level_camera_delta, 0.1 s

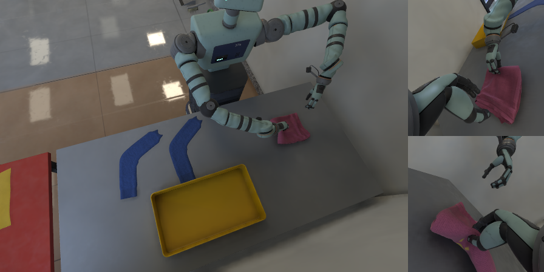R 470 944 445, 35 93 12, 89 -37 28, 0, tips 14 36 103, 18 48 105, 4 47 104. L 582 826 549, 0 100 0, 20 0 98, 37, tips 13 -14 104, 18 -64 105, 3 -64 105. Base. Camera 998, 4 92 39, 100 -4 0

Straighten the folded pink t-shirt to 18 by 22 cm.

R507478502498500505500t501511496i499491497m499498499 L500500500500500500499t500500500i500501500m500500500 B500500500
